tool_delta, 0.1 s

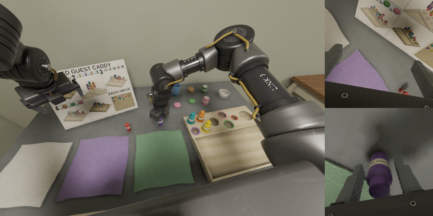R -15 515 360, -4 100 3, 57 0 82, 48. L -365 291 288, -35 87 33, 69 0 72, 110. Base. Head -11 49. Camera 555, 0 75 66, 100 0 0

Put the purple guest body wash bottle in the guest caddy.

R500500500500500500493 B500500500
